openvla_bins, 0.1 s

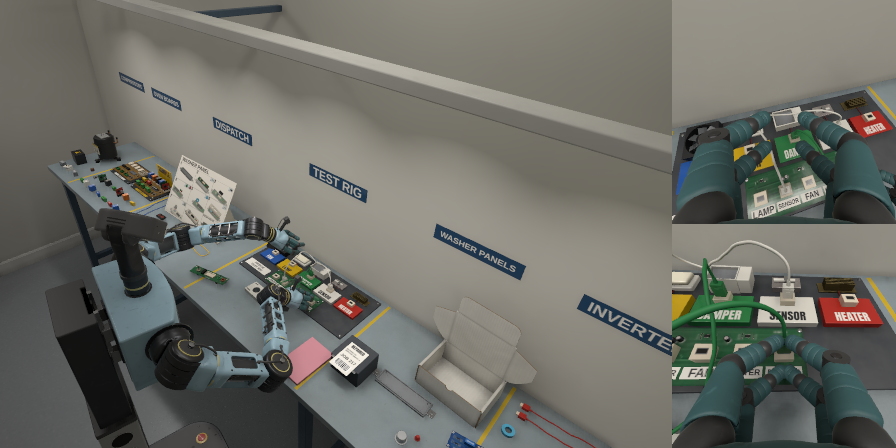R -111 292 1632, 54 20 82, 73 38 -57, 0, tips 19 -8 131, 19 9 133, -19 5 131, -19 -4 131. L -156 83 1676, 64 30 71, 52 50 -69, 27, tips 19 22 131, 19 -21 131, -19 -21 131, -19 21 131. Base. Camera 1219, 5 -82 -57

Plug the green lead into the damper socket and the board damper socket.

128 128 128 128 128 128 0 128 128 128 128 128 128 128 128 128 128 128 128 128 128 128 128 128 128 61 128 128 128 128 128 128 128 128 128 128 128 128 128 128 128
